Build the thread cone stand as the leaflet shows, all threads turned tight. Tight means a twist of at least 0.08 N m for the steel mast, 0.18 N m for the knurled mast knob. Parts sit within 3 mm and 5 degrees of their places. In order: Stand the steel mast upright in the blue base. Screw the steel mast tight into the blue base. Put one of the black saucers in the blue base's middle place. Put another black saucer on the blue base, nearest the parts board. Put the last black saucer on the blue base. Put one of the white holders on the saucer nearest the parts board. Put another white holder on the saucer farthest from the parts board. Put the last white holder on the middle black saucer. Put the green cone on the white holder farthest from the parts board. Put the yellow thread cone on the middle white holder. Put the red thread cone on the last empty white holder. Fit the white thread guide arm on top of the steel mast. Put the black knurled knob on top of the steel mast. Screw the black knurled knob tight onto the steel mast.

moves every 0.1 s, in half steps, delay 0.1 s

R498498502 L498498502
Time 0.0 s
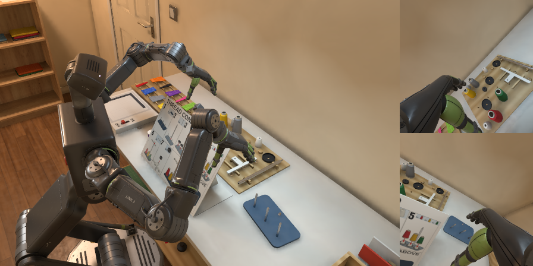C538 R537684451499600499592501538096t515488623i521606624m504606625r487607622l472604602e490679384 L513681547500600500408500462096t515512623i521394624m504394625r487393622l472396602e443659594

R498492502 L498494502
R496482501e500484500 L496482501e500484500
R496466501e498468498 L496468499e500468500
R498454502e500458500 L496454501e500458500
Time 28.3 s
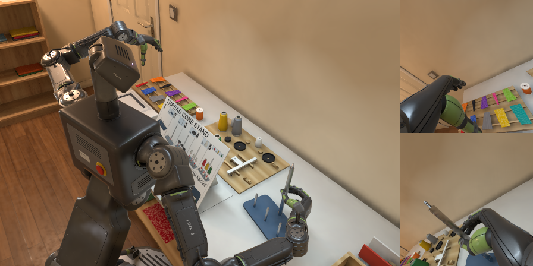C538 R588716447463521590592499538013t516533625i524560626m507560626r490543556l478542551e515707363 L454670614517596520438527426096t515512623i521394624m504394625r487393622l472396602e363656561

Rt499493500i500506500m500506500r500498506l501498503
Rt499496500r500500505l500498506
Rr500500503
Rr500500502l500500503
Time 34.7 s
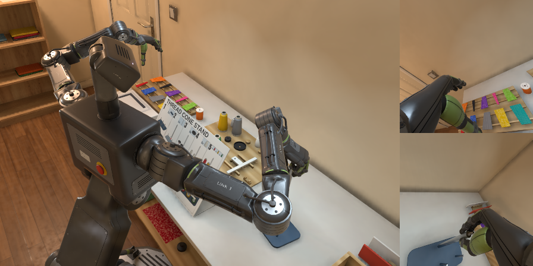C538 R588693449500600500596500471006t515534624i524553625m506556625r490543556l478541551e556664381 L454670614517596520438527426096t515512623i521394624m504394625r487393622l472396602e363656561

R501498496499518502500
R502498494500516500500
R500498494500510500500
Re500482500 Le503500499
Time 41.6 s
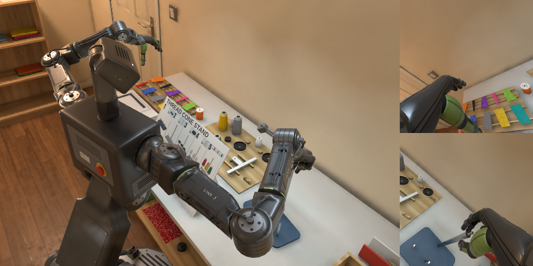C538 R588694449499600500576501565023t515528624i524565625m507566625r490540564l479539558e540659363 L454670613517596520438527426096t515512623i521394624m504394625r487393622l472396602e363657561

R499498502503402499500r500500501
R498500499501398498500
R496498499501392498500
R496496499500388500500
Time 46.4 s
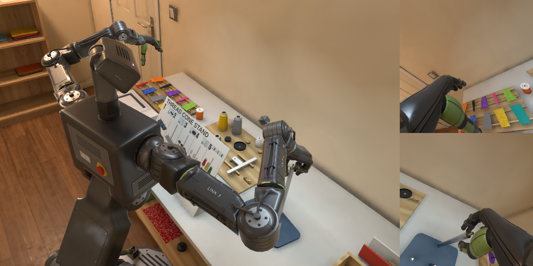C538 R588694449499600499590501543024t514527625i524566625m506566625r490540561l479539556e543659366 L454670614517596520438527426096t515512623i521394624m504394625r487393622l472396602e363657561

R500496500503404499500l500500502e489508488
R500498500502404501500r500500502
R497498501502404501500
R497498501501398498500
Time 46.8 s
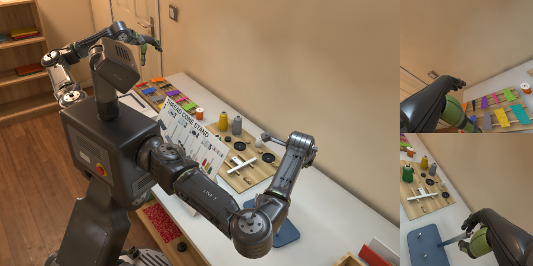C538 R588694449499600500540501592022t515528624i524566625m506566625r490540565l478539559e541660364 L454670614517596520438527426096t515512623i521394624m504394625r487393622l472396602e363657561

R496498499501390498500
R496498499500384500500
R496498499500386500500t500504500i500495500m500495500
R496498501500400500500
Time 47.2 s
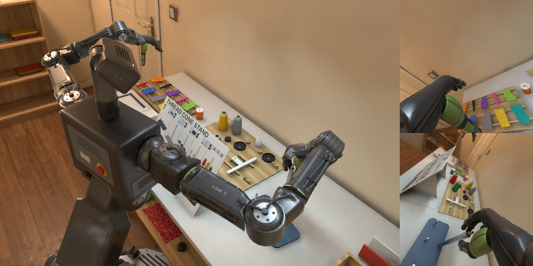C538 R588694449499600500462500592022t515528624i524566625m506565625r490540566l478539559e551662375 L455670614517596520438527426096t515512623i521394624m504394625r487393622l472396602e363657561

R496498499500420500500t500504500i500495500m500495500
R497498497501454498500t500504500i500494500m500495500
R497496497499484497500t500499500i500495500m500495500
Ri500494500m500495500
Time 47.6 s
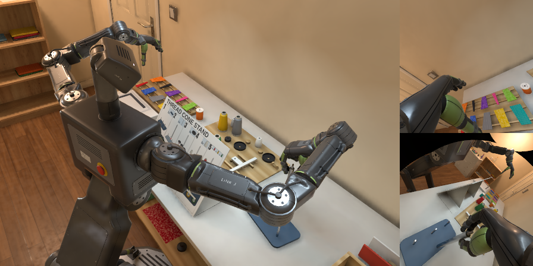C538 R588694449499600501417499556012t515532624i524559626m506559625r490540566l478539559e559664388 L455670614517596520438527426096t515512623i521394624m504394625r487393622l472396602e363657561

R496498499i500499500m500495500
R498500499500500500500t500502499i499498499m500499499
Rt500508498i499496498m500497498r500500499
Rt501512497i499494498m500496497r500500497l501500497
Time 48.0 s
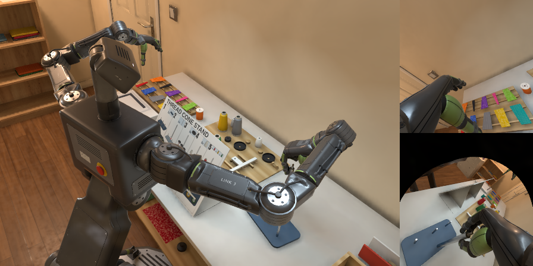C538 R587693449500600500417500555010t515530624i524556626m506555626r490540566l478539559e560664388 L454670614517596520438527426096t515512623i521394624m504394625r487393622l472396602e363657561

Rt501512497i499494498m500495497
Ri498494498r500500497
R498498499500504500500r500500497l501501498
R498498499500528500500i498493498m499495498l501501498
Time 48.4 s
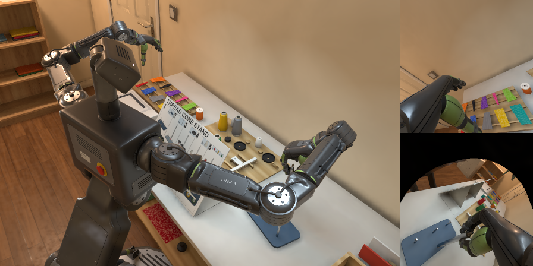C538 R587694449500600500417500555007t515533624i524555625m507555625r490540563l479539556e560664388 L455670614517596520438527426096t515512623i521394624m504394625r487393622l472396602e363657561

R498498499500558500500r500500497l500501498
R498498499500586500500
R500498500500606500500r500501497l500500498
R501498498500612500500t502512497i499493497l500501498
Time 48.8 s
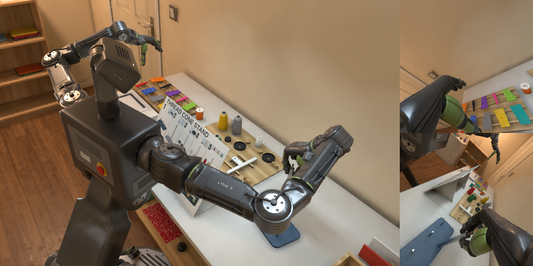C538 R587694449500600500444500583007t515533624i523555626m506554625r490540560l479540554e554663379 L455670614517596520438527426096t515512623i521394624m504394625r487393622l472396602e363657561

R501498498500612500500t502514496i499492497m500494498r500501498l500501498e443490434
R500498500502606501500t502516495i498491496m500493497r500501498
R500498500503600499500l500501499
R500500500500596500500r499501499e481494481
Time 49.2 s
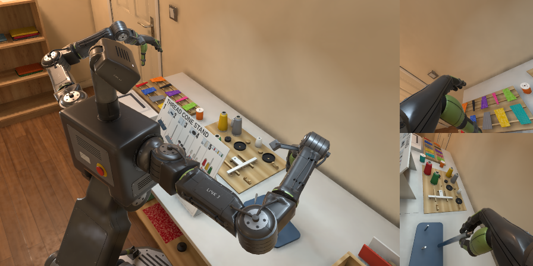C538 R588694449499600500523501597006t515533624i524555625m506554625r490541557l478541552e543660365 L454670614517596520438527426096t515512623i521394624m504394625r487393622l472396602e363657561

R500500500500594500500r499502499
R501500498500594500500
R501500498500598500500
R501500498499604502500
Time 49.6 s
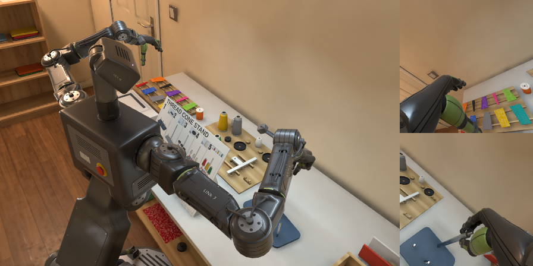C538 R588694449499600500580500560006t515533624i524555625m506554625r490543556l478542551e541659364 L454670613517596520438527426096t515512623i521394624m504394625r487393622l472396602e363657561

R501500498500600500500
R500500500500586500500
R500498500500558500500
R501498498499526502500
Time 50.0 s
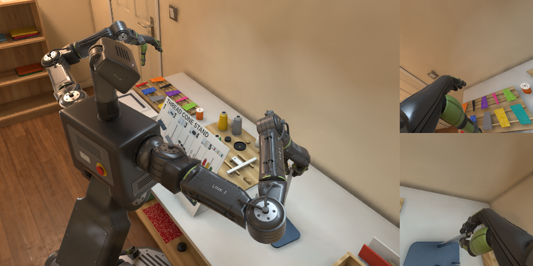C538 R588694449500600501600500493006t514533624i524554625m506554625r490543556l478542551e552662375 L454670614517596520438527426096t515512623i521394624m504394625r487393622l472396602e363657561

hold
hold
Rt502512497i499494498m500496498
R500498500500496500500t501503499i500498499m500499499
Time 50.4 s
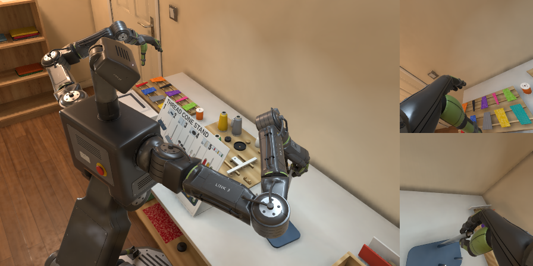C538 R588694448500600501598500482006t514533624i524554625m506554625r490543556l478542551e554663378 L454670614517596520438527426096t515512623i521394624m504394625r487393622l472396602e363657561

R500498500500492500500t500499500i500501500m500501500
R500500500499486502500t500497500i500504500m500503500
R498500499499464502500t500496500i500507500m500507500
R498498499500440500500t501494500i500509500m500512500r500499502l500500503
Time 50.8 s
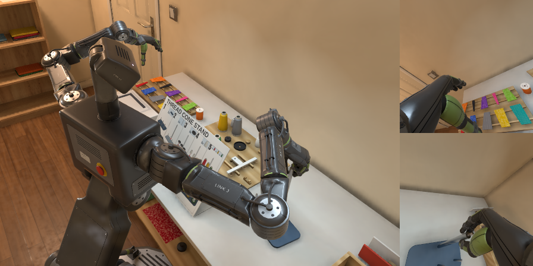C538 R588694449499600500600501491012t514530624i524557625m506556625r490543556l478542551e553662377 L454670614517596520438527426096t515512623i521394624m504394625r487393622l472396602e363657561

R496498499500418500500t501496500m500509500r500498506l501498505e451486441
R496498499500402500500t501501500m500504500r500499504l501497506
R499498497502400501500r500499506l500499503
R499498497502404501500r500499505l500500502
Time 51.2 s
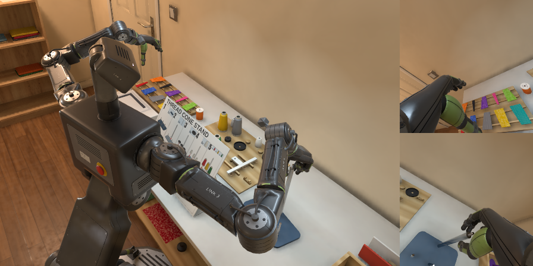C538 R588694449499600499586501551024t515527624i524565625m506566625r490542561l478540556e544660366 L454670613517596520438527426096t515512623i521394624m504394625r487393622l472396602e363657561

R500498500502406501500r500498503l500500502
R499498502503408499500r500500502
R497496501503408499500r500500501
R496498499500402500500l501500501
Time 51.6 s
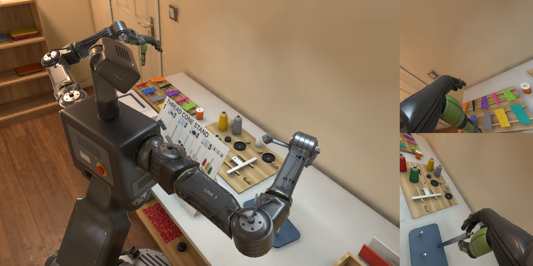C538 R588694449499600500533500594022t515528624i524565625m506566625r490540565l478540559e541659364 L454670614517596520438527426096t515512623i521394624m504394625r487393622l472396602e363657561

R496498499500394500500
R496498499501388498500l501499501
R496498499501386498500t500502500i500499500m500498500
R496498499500396500500t500505500i500496500m500496500
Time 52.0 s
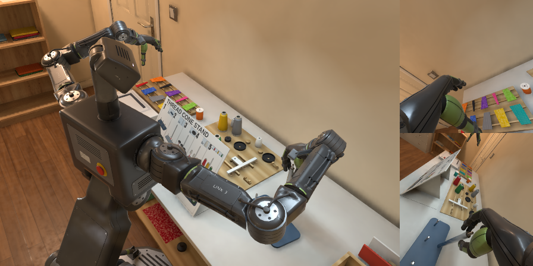C538 R587694449500600500456500590022t515528624i524565625m506566625r490540566l479539560e550662374 L455670614517596520438527426096t515512623i521394624m504394625r487393622l472396602e363657561

R496498499500414500500m500496500
R496498499500446500500t500505500i500496500m500496500e526500546 Le502500501
R497496497498478499500t500499500i500496500m500496500
Ri500496500m500496500
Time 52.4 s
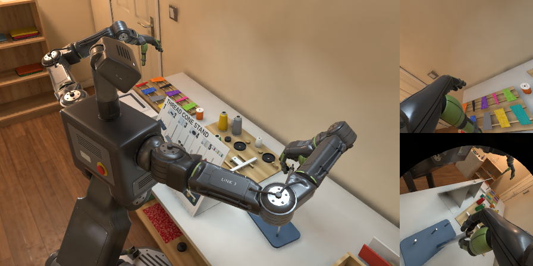C538 R587694449499600501417499555014t516532625i524560625m506561625r490540566l479539560e559664388 L455670614517596520438527426096t515512623i521394624m504394625r487393622l472396602e363657561

Ri500495500m500496500
Ri500495500m500496500
Ri500495500m500496500
Rm500495500
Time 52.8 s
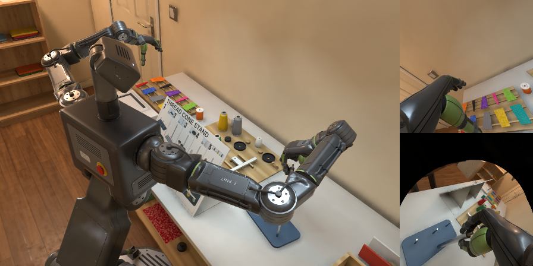C538 R587693449499600500416499555010t515530625i524555626m506556625r490540566l479539560e560663388 L454670614517596520438527426096t515512623i521394624m504394625r487393622l472396602e363657561

Rt500506499i499498499m500499499
Rt500512497i498496498m500497498r500500498l500500498
Rt501517495i498493497m499494496r500500497l501500497
R500500500500518500500t501517494i498492496m499493496r500500497
R499498502501546498500i498491497m499492496r500500497l501501497
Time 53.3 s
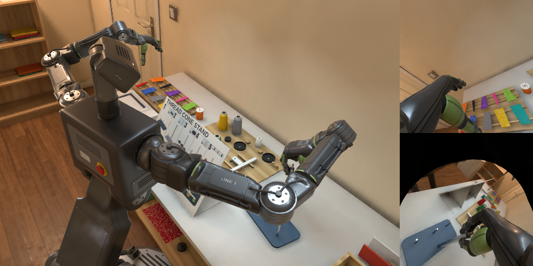C538 R587693449499600500416500555007t515533624i524554625m506555625r490540564l479539558e560663389 L454670614517596520438527426096t515512623i521394624m504394625r487393622l472396602e363657561

R498498499501572498500r500500497
R498498499500590500500t501515495i497490496m500493497r500500497l500500498
R500498500500600500500i497491496r500500497l500500498
R500498500502602501500t502514496l500500498e446492431
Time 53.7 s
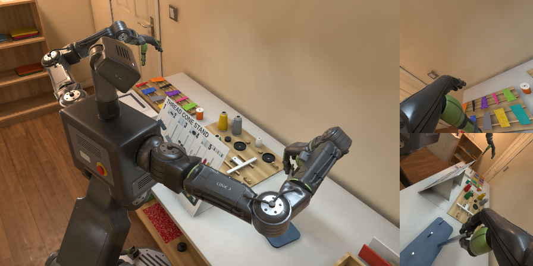C538 R587694449500600499452500588005t515534624i524553625m505554624r490540561l479540555e553662377 L455670613517596520438527426096t515512623i521394624m504394625r487393622l472396602e363657561

R500498500502602501500r500501497l500501498
R500498500500600500500l500501498
R500500500500598500500t502514496i498492497m500495498
R500500500502596501500t502515495i498491497m500494497r500501499l500501499
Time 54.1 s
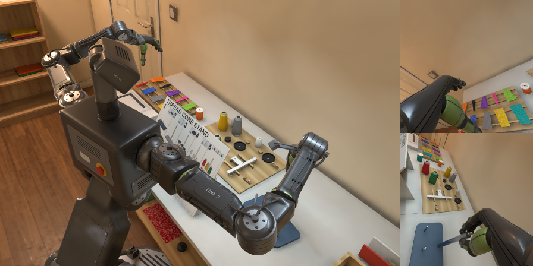C538 R587694449499600500516501599006t515533624i524554625m505554625r490540558l478540553e542660365 L454670614517596520438527426096t515512623i521394624m504394625r487393622l472396602e363657561

R501500498502594501500t502517494e498498499
R501500498500596500500m500493497r500501499
R501500498499600502500i497491496r500502499
R501500498499602502500t503516495
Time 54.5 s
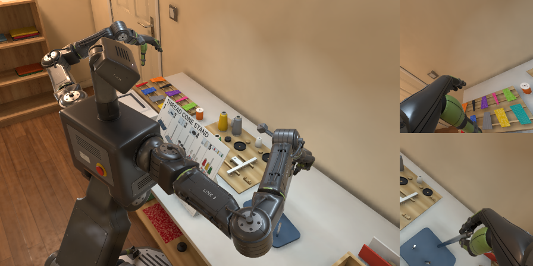C538 R588694449499600500582500557005t514534624i525553626m506554625r490541556l478541551e541659364 L454670614517596520438527426096t515512623i521394624m504394625r487393622l472396602e363657561

R501500498500598500500
R501500498498584499500
R501500498497562501500
R501500498499532502500
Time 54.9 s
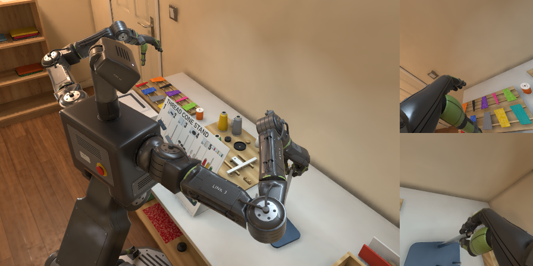C538 R588694449500600501600500491005t514533624i524553625m506554625r490543556l478541551e552662376 L454670614517596520438527426096t515512623i521394624m504394625r487393622l472396602e363657561

R499500497499510502500
hold
Rt503515495m500494497r499500500
Rt503512496i498493497m500496498
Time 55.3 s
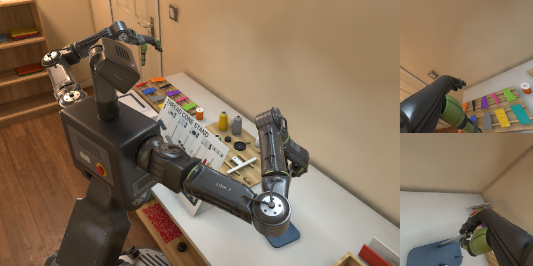C538 R588694449500600500597500477005t514533624i524553625m506554625r490543556l478541551e555663380 L454670614517596520438527426096t515512623i521394624m504394625r487393622l472396602e363657561

Rt502511497i498494498
Rt501505499i499497499m500498499
R500498500500496500500t500499500i500501500m500501500r501500500
R500500500500494500500t500497500i500503500m500503500
R499500497500490500500t500496500i500505500m500505500
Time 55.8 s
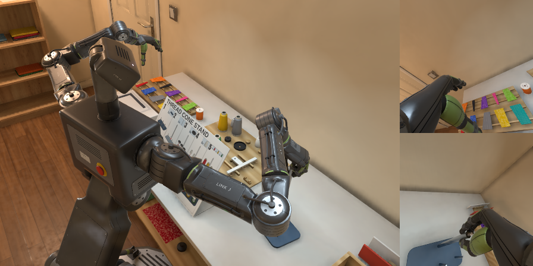C538 R588694449499600500598501478007t514532624i524554625m506554625r490543556l478541551e555663380 L454670614517596520438527426096t515512623i521394624m504394625r487393622l472396602e363657561

R499498497500470500500t501494500i500511500m500510500r500499502l500499501
R498498499500444500500t501496500r500498506l501498505
R496498499500420500500t501500500r499499505
R496498499502402501500t500502500e442484436
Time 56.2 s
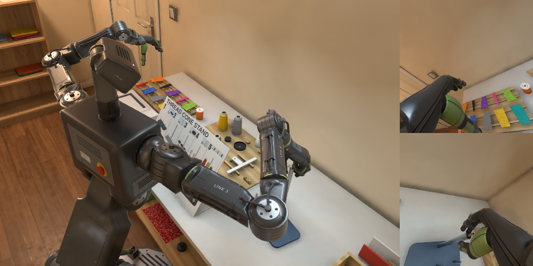C538 R588694449499600500600501501023t515526624i524564625m506564625r491542559l478540553e550661374 L455670614517596520438527426096t515512623i521394624m504394625r487393622l472396602e363657561

R498496499502398501500t500502500i499500500m501500500r500500502l500500502
R498496499503400499500r500500502
R498498499503404499500r500500502l500500502
R500498500503406499500r500500502
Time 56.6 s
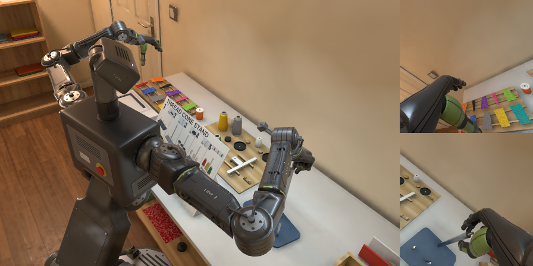C538 R587694449499600499574501568023t515528624i524565625m506565625r490541563l478539557e541659364 L454670613517596520438527426096t515512623i521394624m504394625r487393622l472396602e363657561

R499496502502406501500r500500502l500500502
R497498501500400500500
R498498499501392498500r500499501
R496498499503388499500r500499501
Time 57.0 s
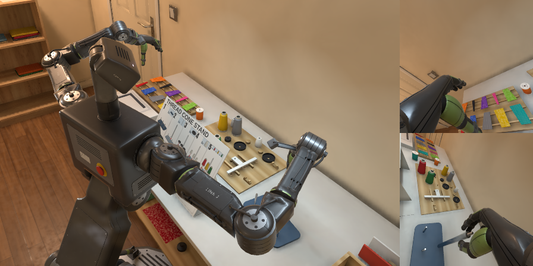C538 R588694449499600500521501598022t515528624i523565625m507565625r490541565l478539559e544660367 L454670614517596520438527426096t515512623i521394624m504394625r487393622l472396602e363657561

R496496499502384501500l501500500
R496498499500392500500t500505500i500495500m500496500
R496498501501408498500e546508573
R496498499499438497500t500505500i500495500m500496500
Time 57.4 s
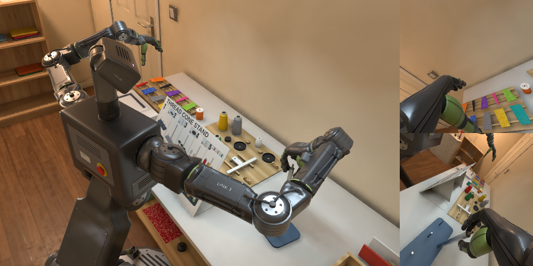C538 R588694449499600501442499581022t515528624i523565625m507565625r490540566l479539559e556664382 L455670614517596520438527426096t515512623i521394624m504394625r487393622l472396602e363657561

R497498497498472499500t499500500i500495500m500496500
Rt500499500i500495500m500496500
Ri500495500m500496500
Ri500494500m500495501
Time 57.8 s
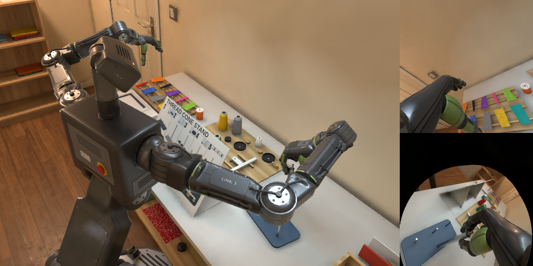C538 R587694449499600500416499554012t515531625i524557626m507559625r490540566l479539559e560664389 L455670614517596520438527426096t515512623i521394624m504394625r487393622l472396602e363657561

Ri500499500
R498498499t500503499i500498499m500499499
Rt500510498i499495498m499498498r500500499l500500499
Rt501515496i498492497m499495497r500500497l500500497
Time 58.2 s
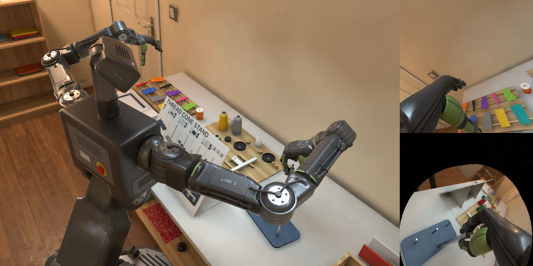C538 R587694449499600500416499554010t515530625i524555626m507555626r490540566l479539559e560664389 L454670614517596520438527426096t515512623i521394624m504394625r487393622l472396602e363657561

Rt501513496
R498498499500514500500i498492497m500494497r500500497l501500497
R498498499500538500500r500500497
R498498499500566500500m500495498l501501498
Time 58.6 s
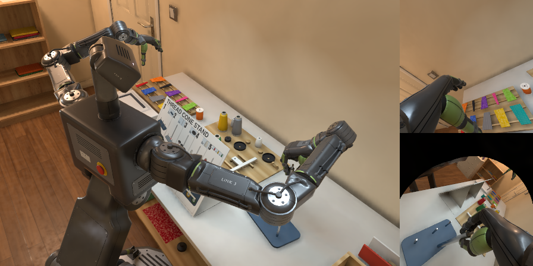C538 R587694449499600500417499555007t515533624i524555626m506555625r490540563l479539557e559664388 L455670614517596520438527426096t515512623i521394624m504394625r487393622l472396602e363657561

R498498499500588500500r500500497l500500498
R500498500500600500500e448488423
R500498500500604500500t502513496i498492497r500501497l500500498
R500498500500602500500t502515496i498491497m499494497l500501498e448490440
